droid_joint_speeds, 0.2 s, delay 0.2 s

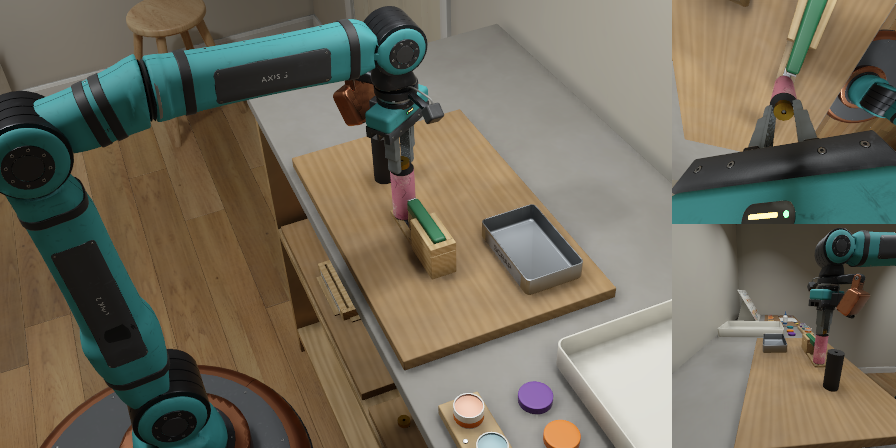R joints 15 -11 105 0 85 -121, 533 -123 148, 0 0 -100, -96 -28 0, 26. Camera -154 -1069 1033, 38 65 -65, 81 -57 -10

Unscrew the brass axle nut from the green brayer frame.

[0.00, 0.00, 0.00, 0.01, 0.00, -0.53, 0.63]
